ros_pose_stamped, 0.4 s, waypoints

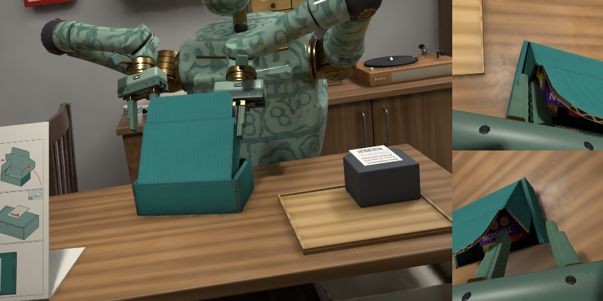R 489 -146 1013, 56 17 -81, -1 -98 -21, 46. L 500 76 983, 68 4 -73, 10 -100 3, 2. Base. Camera 1665 470 1300, -90 -33 -28, -31 94 -13
right_pose: {position: {x: 0.4890, y: -0.1461, z: 1.0132}, orientation: {x: -0.951, y: 0.037, z: -0.290, w: 0.100}}
right_gripper: {position: 0.0462}
left_pose: {position: {x: 0.4998, y: 0.0757, z: 0.9828}, orientation: {x: -0.929, y: -0.050, z: -0.367, w: 0.004}}
left_gripper: {position: 0.0020}
base: {forward: 0.0000, left: 0.0000, turn_left: 0.000}

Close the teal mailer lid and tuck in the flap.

right_pose: {position: {x: 0.4931, y: -0.1769, z: 1.0300}, orientation: {x: -0.942, y: 0.128, z: -0.111, w: 0.289}}
left_pose: {position: {x: 0.5002, y: 0.0765, z: 0.9809}, orientation: {x: -0.931, y: -0.052, z: -0.361, w: 0.004}}
left_gripper: {position: 0.0002}
base: {forward: 0.0000, left: -0.0001, turn_left: 0.000}
